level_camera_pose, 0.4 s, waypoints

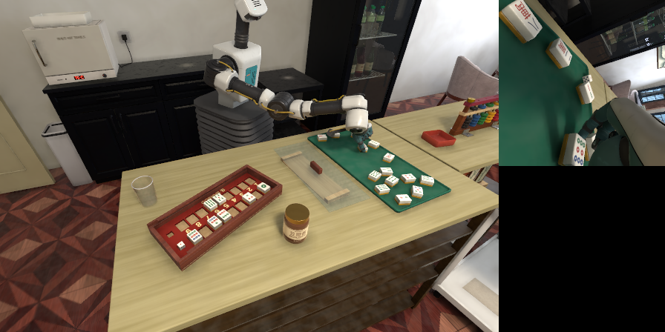R 475 582 915, 47 88 -1, 20 -9 98, 23, tips 15 20 125, 15 72 126, 6 44 74, -10 40 66, -21 40 59. Base. Camera 611, -2 60 80, 100 3 0
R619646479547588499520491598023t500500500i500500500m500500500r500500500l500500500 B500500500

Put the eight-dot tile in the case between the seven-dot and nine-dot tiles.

R618637478548588498521491597006t501516497i501484497m500500495r500500495l501500496
